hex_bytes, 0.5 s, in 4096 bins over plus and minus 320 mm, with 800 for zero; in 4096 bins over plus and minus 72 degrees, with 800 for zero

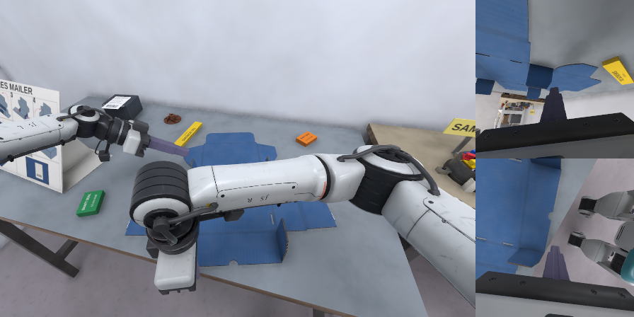R -91 443 147, -1 100 1, 11 1 -99, 0. L -168 402 477, 77 58 26, -43 17 89, 0. Base. Head 0 42. Camera 1291, 0 67 74, 100 0 0

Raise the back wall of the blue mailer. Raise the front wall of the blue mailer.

7A47F587C7EC824859FFF7E37A57EC82B7BA589FFF800800800800800
